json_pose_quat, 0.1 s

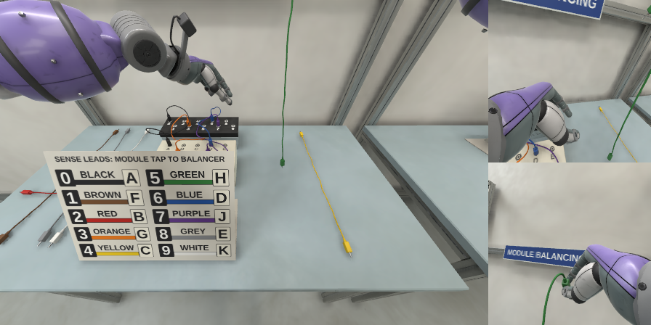R 657 -117 527, 50 64 -59, 76 0 65, 1, tips 15 36 124, 16 58 125, 6 45 63, -10 43 55. L 597 44 310, 2 -64 -77, -100 -3 0, 16, tips 15 -25 125, 15 -68 125, 6 -43 74, -10 -40 66. Base. Head 0 46. Camera 147 0 512, 70 0 -72, 0 -100 0
{"right": {"position": [0.657, -0.117, 0.527], "rotation": [0.002, 0.543, 0.706, 0.455], "gripper": 0.001, "thumb": [0.015, 0.036, 0.124], "index": [0.016, 0.058, 0.125], "middle": [0.006, 0.045, 0.063], "ring": [-0.010, 0.043, 0.055]}, "left": {"position": [0.597, 0.044, 0.310], "rotation": [0.238, 0.675, -0.654, 0.243], "gripper": 0.016, "thumb": [0.015, -0.025, 0.125], "index": [0.015, -0.068, 0.125], "middle": [0.006, -0.043, 0.074], "ring": [-0.010, -0.040, 0.066]}, "base": [0.000, 0.000, 0.000], "head": [0.001, 0.799]}

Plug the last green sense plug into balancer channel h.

{"right": {"position": [0.657, -0.117, 0.576], "rotation": [0.003, 0.543, 0.706, 0.456], "gripper": 0.000, "thumb": [0.017, 0.048, 0.119], "index": [0.018, 0.046, 0.121], "ring": [-0.010, 0.042, 0.056]}, "left": {"position": [0.605, 0.031, 0.306], "rotation": [0.242, 0.665, -0.665, 0.240], "gripper": 0.015, "thumb": [0.015, -0.025, 0.124]}}
